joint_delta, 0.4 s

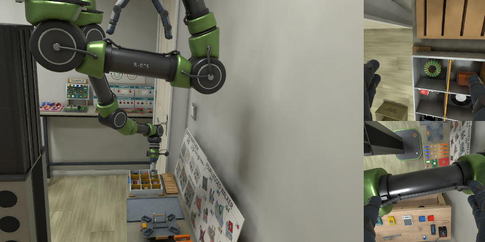R joints -4 76 129 -3 115 2, 273 -202 1619, 0 0 -100, 100 0 0, 126, tips 0 -75 146, 12 74 147, -12 74 147. L joints 44 17 55 18 -93 38, 410 519 846, 2 21 -98, -9 -97 -21, 126, tips 0 75 146, 12 -74 146, -12 -74 147. Torso joints 829. Base. Camera 235 -981 1625, 20 93 -30, 98 -18 8

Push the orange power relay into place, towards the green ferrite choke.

R499500499500500500500 L492511480483499470500t500499500i500500500m500500500 B500500500
